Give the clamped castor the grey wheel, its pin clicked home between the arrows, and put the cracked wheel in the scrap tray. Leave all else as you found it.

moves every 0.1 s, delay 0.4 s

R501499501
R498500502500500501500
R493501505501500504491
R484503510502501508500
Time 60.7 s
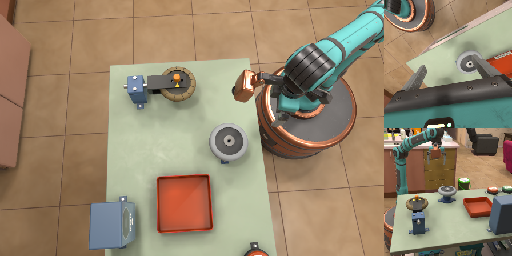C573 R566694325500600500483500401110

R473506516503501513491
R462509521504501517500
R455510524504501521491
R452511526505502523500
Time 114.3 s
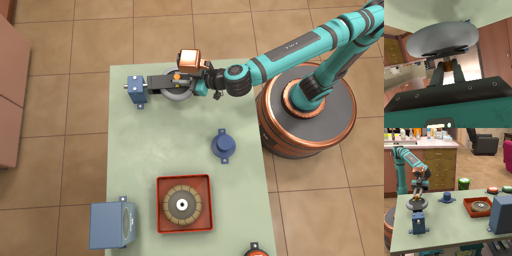C573 R486722363411539524474500403021

hold
hold
R502496501
R502498501500500501524
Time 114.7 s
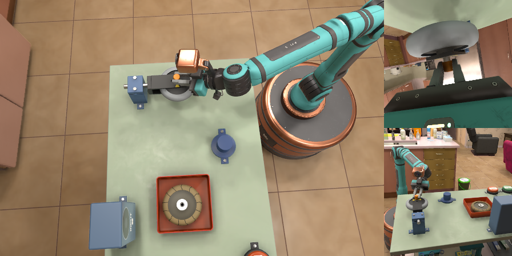C573 R485722363412541524474501403021

hold
hold
hold
hold
R502496500
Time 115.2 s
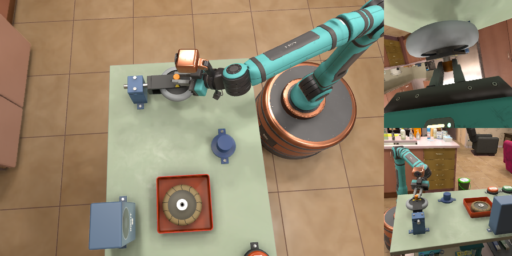C573 R486721363412541524474500403045

R504491500
R508482499500500499503
R512475498499500497509
R518468497498500493500
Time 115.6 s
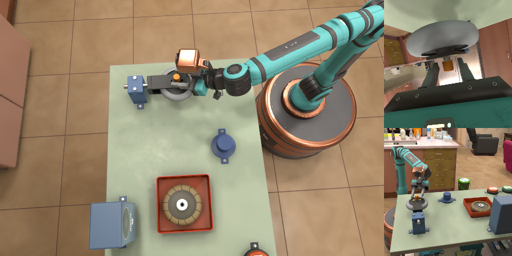C573 R485722363412541524474501403045

R522463495496500488509
R526462494495500484500
R527463493495500482505
R525467493495500484500
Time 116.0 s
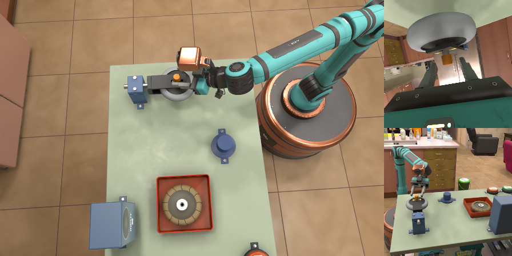C573 R488716362413543524474501403054

R521472494496499486500
R515479497497500490500
R510486499498500494500
R506492500499500497500
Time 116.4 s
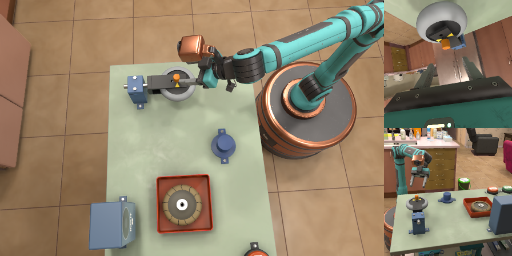C573 R496703360423560521474500404068

R503496500499500499503
hold
hold
hold
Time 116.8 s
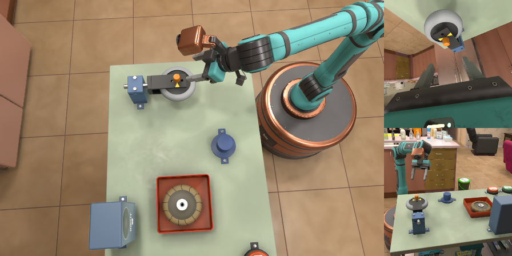C573 R501697358430569519474500403068

hold
hold
hold
hold
